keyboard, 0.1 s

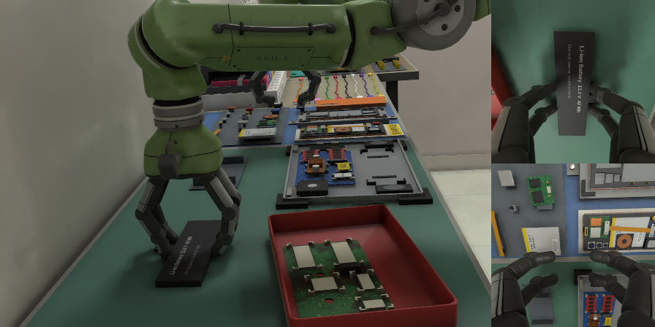R 61 249 1207, 0 100 0, 99 0 -12, 45, tips 19 -31 131, 18 30 131, -18 30 130, -18 -30 130. L -92 309 710, 0 100 0, -99 0 12, 48, tips 18 31 147, 18 -33 147, -18 -33 147, -18 32 147. Base. Camera 324, -2 29 96, 100 8 0

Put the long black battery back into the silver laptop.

L> a1 r2 x17 ring 0 1 1
